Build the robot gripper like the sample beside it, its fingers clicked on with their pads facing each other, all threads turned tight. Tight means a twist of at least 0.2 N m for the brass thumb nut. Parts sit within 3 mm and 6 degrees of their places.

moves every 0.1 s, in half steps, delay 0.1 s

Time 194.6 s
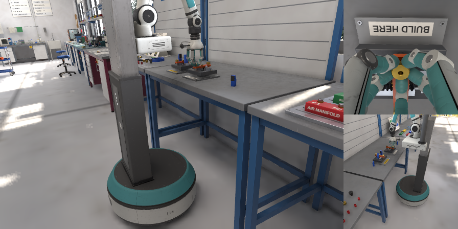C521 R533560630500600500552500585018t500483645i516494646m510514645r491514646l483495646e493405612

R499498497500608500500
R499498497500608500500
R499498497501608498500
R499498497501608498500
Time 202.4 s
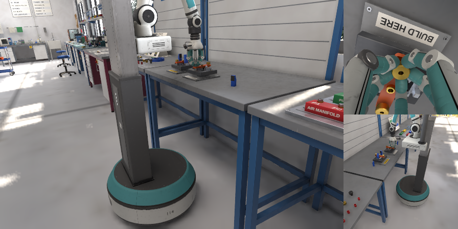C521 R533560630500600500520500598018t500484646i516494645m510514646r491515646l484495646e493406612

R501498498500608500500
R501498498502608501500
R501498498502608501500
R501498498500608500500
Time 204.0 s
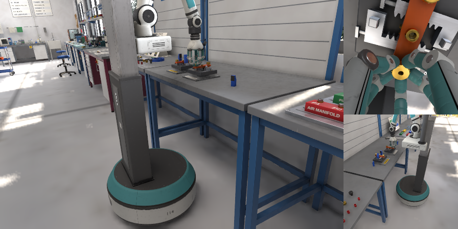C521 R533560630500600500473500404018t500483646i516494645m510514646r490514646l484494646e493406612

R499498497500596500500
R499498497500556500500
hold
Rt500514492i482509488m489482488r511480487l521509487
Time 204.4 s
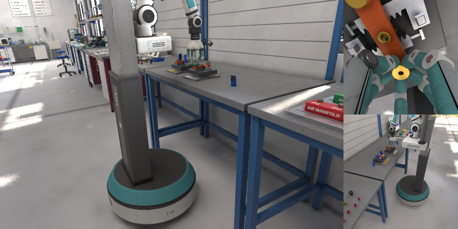C521 R533560630500600500421500439018t500484646i516494645m510514646r490514646l484494646e494406612

Rt500512494i485509490m491485490r509482489l518508489
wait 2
R497498497
hold
Rt500513493i484509490m490484489r510481488l519508488
Rt500515491i481509488m488482487r511479486l521509486
Rt500517490i479510486m487480485r513477484l524510484
Rt500516490m487481485r513478484l523510484
Rt500507496i490505494m494491494r506490494l511505494
Rt500499500i501500500m500500501r499500500l499500500
R497498497500498500500m500501500
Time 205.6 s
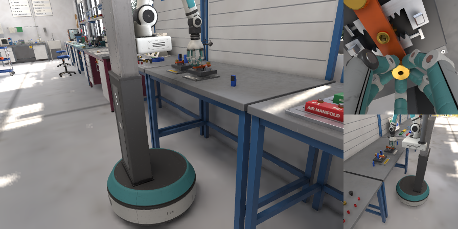C521 R533560630500600500421500439019t500483646i517494646m511514646r490514647l483494647e493406612

Rt500499500i501500500m500501500r499501500
R499498497500492500500m501501499l500500499
R499498497500480500500t500499499i501500499m501501499r499502499l499500499
R499500497500450500500t500497499i504499499m502503499r498503499l497499499
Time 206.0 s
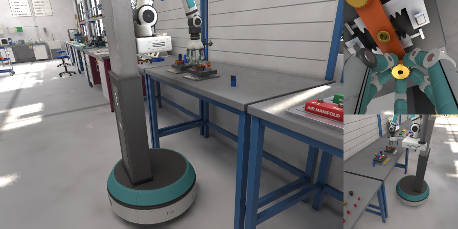C521 R533560630500600500424500435023t500480647i518493646m512516646r488516647l481493647e493406612

R499500497500418500500t500496500m502502500r498503500l496499500
R499500497500398500500t500497500i502500500m501501500l497500500
R499500497500392500500i500500501m500500501
R499500497502392501500i500500501m500501501
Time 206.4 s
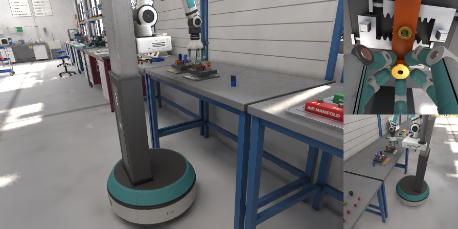C521 R532560630500600499475499403030t500477646i522493645m513518646r487518646l478493646e493406612

R498498499502392501500
R499498497500392500500m501501500
R499498497500392500500i501500500
R499498497500392500500
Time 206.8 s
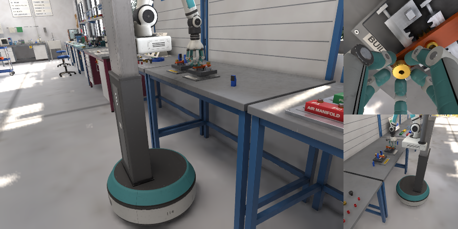C521 R532560630500600499552500415030t500476646i522493646m513519646r486519646l478493646e493406612

R501498498500392500500
R501500498502392501500
R498500499502392501500
R499498497500392500500
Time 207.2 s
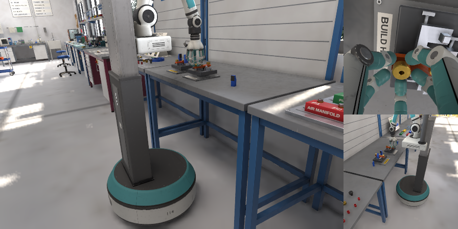C521 R532561630500600500598500478031t500476646i522493646m514519646r486519646l478493646e493406612

R499498497500392500500
R499498497500392500500
R499500497500392500500
R499500497500392500500
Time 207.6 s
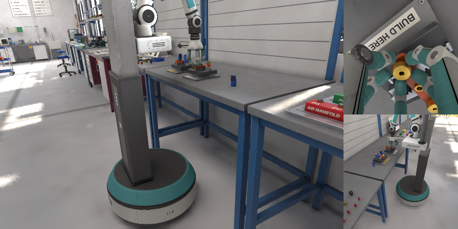C521 R532560630500600500584500555031t500476646i522493646m514519646r486519646l478493646e493406612

R500498500500392500500
R500498500500392500500
R499498497500392500500
R499498497500392500500
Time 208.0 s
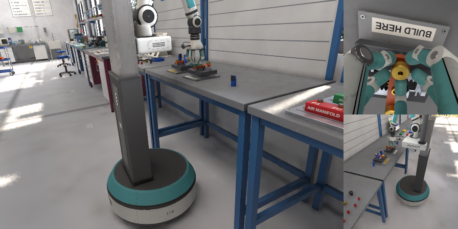C521 R532561630500600500519500598031t500476646i522493646m514519646r486519646l478493646e493406612

R499498497500392500500
R499500497500390500500
R499500497500390500500
R499498497500392500500
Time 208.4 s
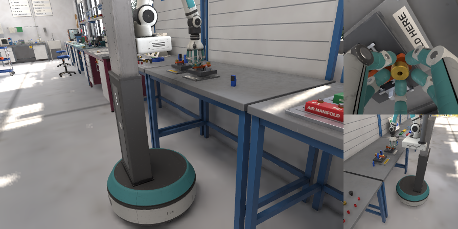C521 R532561630500600500442500582031t500476646i522493646m514519646r486519646l478493646e493406612

R499498497500392500500
R499498497500392500500
R499500497502392501500
R500500500502402501500
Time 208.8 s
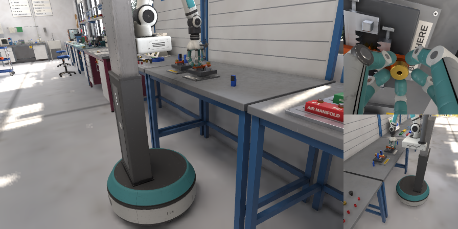C521 R532560630500600500401500515031t500476646i522493646m514519646r486519646l478493646e493406612

R501498498500442500500
R499498497500480500500
hold
hold
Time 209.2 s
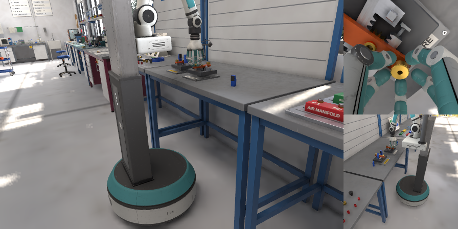C521 R532561630500600500402500479031t500476646i522493646m514519646r486519646l478493646e493406612

R501498498t500501500i499500500m499499500r501499500l502500500
R500498500500502500500t500504500i496501500m497497500r503496500l504501500
R500498500l504501500
R501498498501502498500t500504500i496501500m497496500r503496500l504502500
R501498498501512498500t500504500i496502500m498496500r503496500l504502500
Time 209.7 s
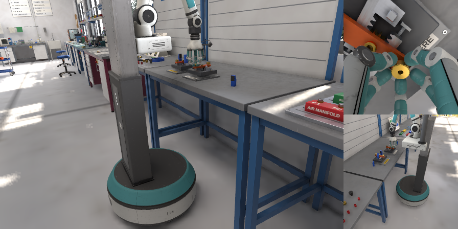C521 R532560630500600500402500480025t500479646i520493646m512517646r488516647l480494646e493406612

R499498497500528500500t500504500i496502500m498496500r500499500l502501500
R499498497500558500500t500500499i499501500m499499499r501498499l502500499
R499500497500590500500t500507496i489504494m493491494r507489493l512503494
R499500497500606500500t500514492i480507487m487483487r513481486l521506487
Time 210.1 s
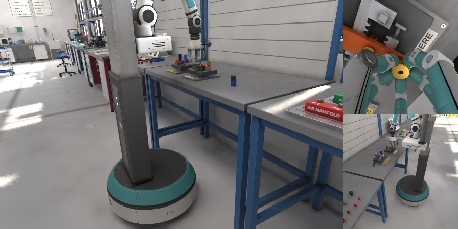C521 R533560630500600500400500503022t500481647i518494647m511515647r489516647l481495647e493405612

R499498497500608500500t500518489i475509482m484479482r516477481l527508481
R499498497500608500500i476509483m485480483r515478482l526507482
R499498497500608500500i477509484l525507483
R499496497500608500500t500516490m485480484
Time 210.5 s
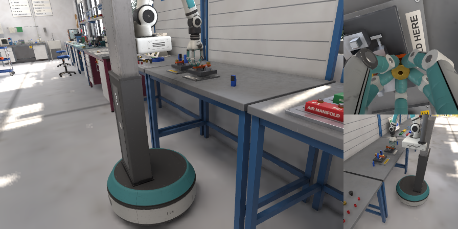C521 R533561630500600500432500573018t500483645i516494646m510514646r491514646l483495646e493406612

R499498497500608500500
R499498497500608500500
R499496497500608500500
R499498497500608500500
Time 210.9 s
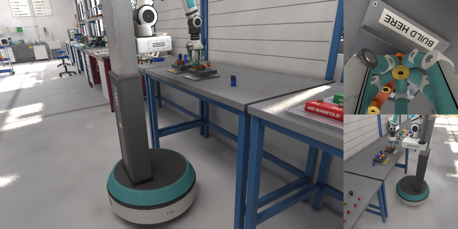C521 R533561630500600500505500600018t500483645i516494646m510514646r491514646l483495646e494406612

R499498497500610500500
R499496497500610500500
R499498497501608498500i477510484r514477483
R499498497501608498500
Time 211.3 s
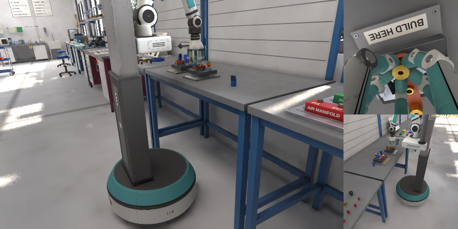C521 R533561630500600500575501566018t500483645i516494646m510514646r491514646l483495646e494406612

R499496497500608500500
R499498497502608501500
R499498497502608501500
R499498497500608500500
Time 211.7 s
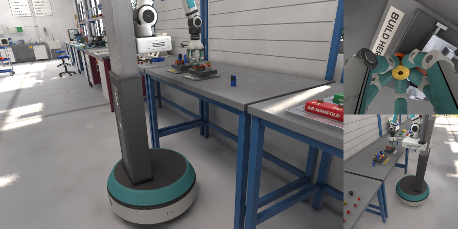C521 R533561630500600500600500492018t500483645i516494646m509514646r490514646l483495646e494406612

R499498497500608500500
R499498497500610500500
R499498497500610500500
R498498499500608500500
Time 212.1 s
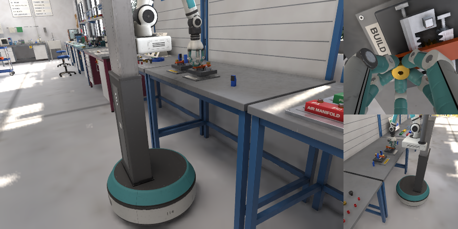C521 R533561630500600500564500423018t500483645i516494646m509514646r490514646l483495646e494406612

R498498499501608498500
R499498497501608498500
R499498497500608500500
R499498497500608500500
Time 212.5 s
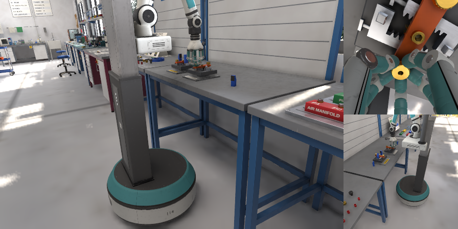C521 R533561630500600500489500401018t500483645i516494646m509514646r490514646l483495646e494406612

R499498497500608500500
R499498497500588500500
R499498497500548500500i477511484m487480485r513477483
hold
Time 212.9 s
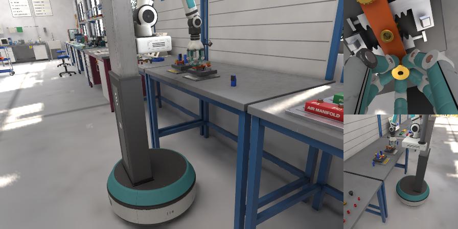C521 R533561630500600500424500434018t500483645i516494646m509514646r490514646l483495646e494406612

hold
R499498497500498500500t500513493i481508487m489483488r512482487l521506487
Rt500505498i492503496m496493496r505493496l508502496
R499498497500498500500t500499500i500499500m501500500r500501500l500500501
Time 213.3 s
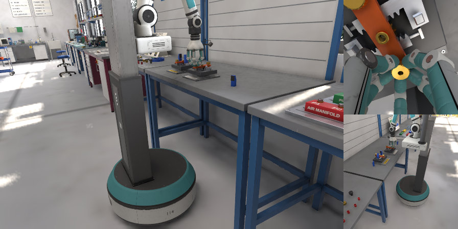C521 R533561630500600500421500439018t500483645i516494646m509514646r490513646l483495646e494406612

R499498497500496500500l499500500
R498498499500488500500i501500499m500500499r500500499
R498500499500474500500t500500499i501500499m500500499r500500499l500500499
R499500497500442500500t500498499i502500499m501502499r499502499l498500499
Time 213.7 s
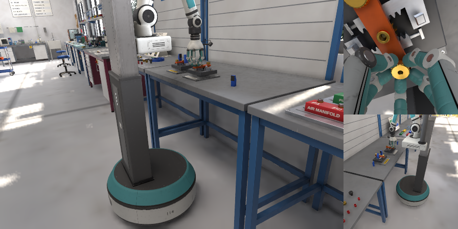C521 R533561630500600500423500436022t500480646i518493646m511516646r489515647l481494647e494406612

R499498497500412500500
R499498497500396500500t500498500m502501500r499502500
R499500497502394501500t500500501m501500500
R499500497502394501500i501499501m501501501r499502501l499499501
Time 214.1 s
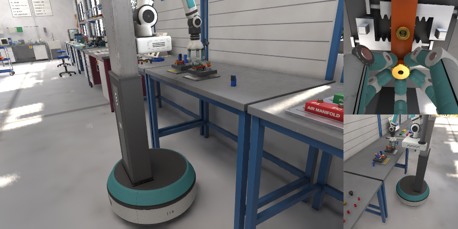C521 R532561630500600499470499405026t500478645i520493645m511517645r488517646l480494646e494406612

R499498497500394500500t500500501m501501501l499499501
R499498497500394500500t500499500
R499500497500394500500i501500500r499501500l499499500
R499500497500394500500t500499500i501500500m501501500
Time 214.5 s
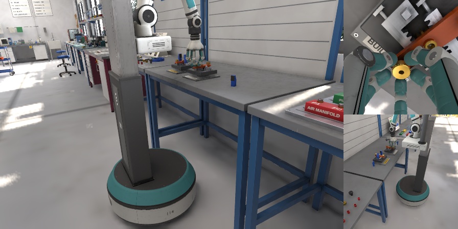C521 R532561630500600500546500411028t500478646i521493646m513518646r487518647l479493647e494406612

R499498497502394501500
R499498497502394501500
R499498497500394500500t500499500
R500498500500394500500
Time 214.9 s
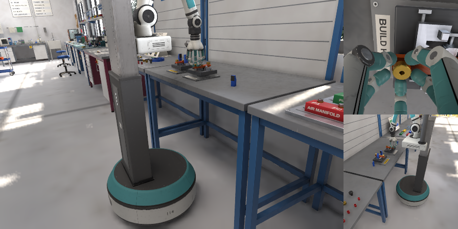C521 R532561630500600500595500470030t500477646i522493646m513519646r486519646l478493647e494406612

R500498500500394500500
R499500497500394500500
R499500497500394500500
R499498497500394500500
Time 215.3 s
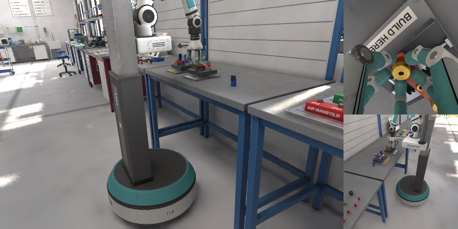C521 R532561630500600500589500546030t500477646i522493646m513519646r486519646l478493647e494406612

R499498497500394500500
R499498497500394500500
R499500497500394500500
R501500498500394500500
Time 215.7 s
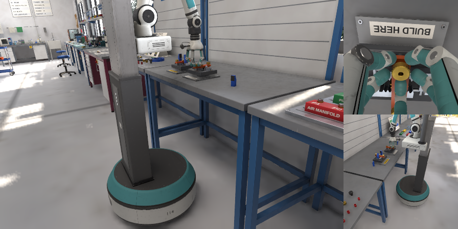C521 R532561630500600500530500595031t500477646i522493646m513519646r486519646l478493647e494406612

R499498497500394500500
R499498497500394500500
R498498499500394500500
R500500500500398500500
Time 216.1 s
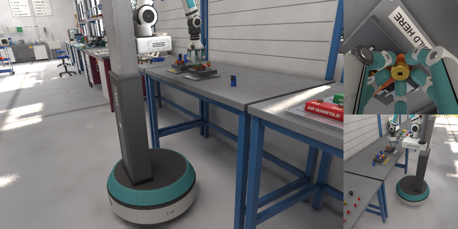C521 R532561630500600500454500589031t500477646i522493646m513519646r486519646l478493647e494406612

R501498498500430500500
R499498497500470500500
hold
hold
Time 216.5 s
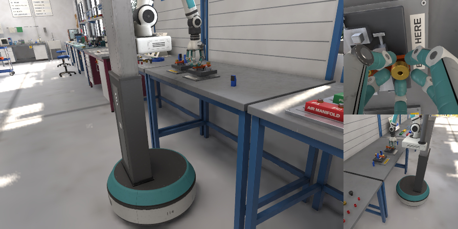C521 R532561630500600500416500554031t500477646i522493646m513519646r486519646l478493647e494406612

Rl501501500
R501498498502502501500t500503500i497501500m498497500r503497500l504502500
Rt500504500i496502500l505502500
R501498498500504500500m498497500r503496500l505501500
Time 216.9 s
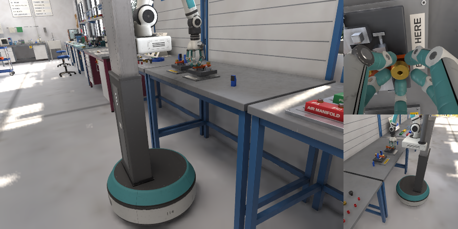C521 R533561630500600500416500555028t500478646i521493646m513518646r487518647l480494647e494406612

R499498497500512500500t500504500i496502500m498496500r503496500l505501500
R499498497500526500500t500504500i496501500m498497500r500499500l501500499
R499498497500560500500t500499500i500499500m497496500l500500499
R499500497500590500500t500506497i491503495m494493495r506491494l512503494
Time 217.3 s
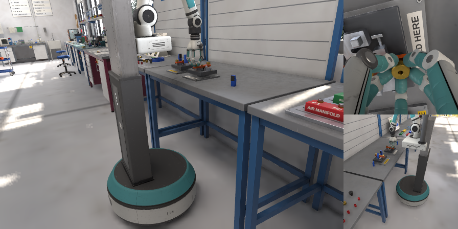C521 R533560630500600500426500567022t500481647i518494647m511515647r489516647l482495647e494406612

R499500497500604500500t500512492i483506489m489486489r512483488l521506488
R499500497500608500500t500518489i476509483m484480482r516477482l528508482
R499498497500610500500
R499498497500608500500l527506482
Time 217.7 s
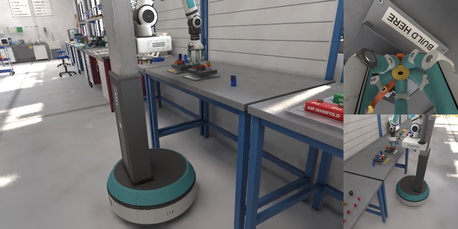C521 R533561630500600500493500600018t500483645i516494645m511513646r490515646l483496646e494406612

R499498497500608500500m483482484
R499498497500608500500i478509485
R499498497500608500500
R499498497500608500500m482483484l527505483
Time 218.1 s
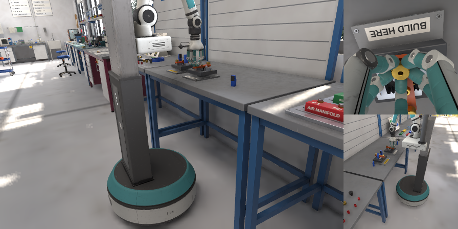C521 R533561630500600500566500575018t500483645i516494645m511513646r490514646l483496646e494406612

R499498497500608500500
R499498497500608500500
R499498497500610500500
R499498497502610501500
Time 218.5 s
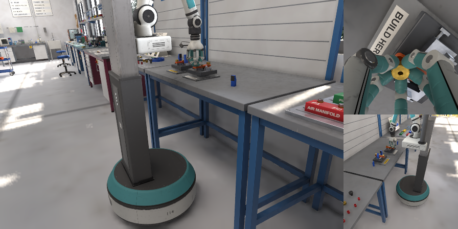C521 R533561630500600499600500504018t500483645i516494645m511513646r490514646l483495646e494406612

R499498497503608499500
R497498497501608498500t500515492i479509487m482485485r513479485l526504484
R497498497500604500500t500511495i485508491m485490490r509484490l521502489
R499498497500590500500t500512493i483509489m483488488r510482488l523502487
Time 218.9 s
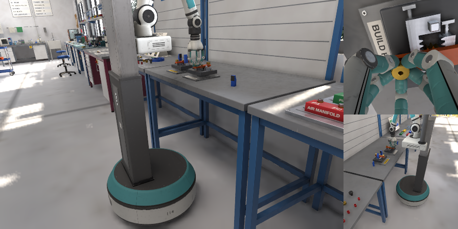C521 R533561630500600500573500431018t500483645i516494646m511513646r491514646l483496646e494406612

R499498497500578500500t500514492i480510487m481486486r511480486l525502485
R499498497500572500500t500516490i478512484m480484483r512477484l528502482
R499498497500572500500i478514484m479483483l528500482
R499498497500572500500t500517490m481483483r509476485l528499483
